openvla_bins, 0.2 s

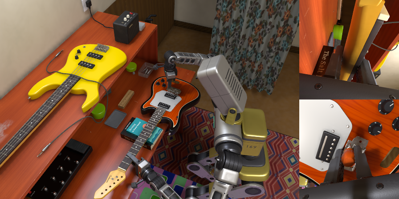R 119 -93 1803, 0 72 69, -17 -68 71, 19. L -104 294 1486, -68 -51 52, 1 -72 -70, 22. Base. Camera 1368, -3 -68 -73

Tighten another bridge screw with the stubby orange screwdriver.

127 130 130 128 130 131 23 128 128 128 128 128 128 0 128 128 128
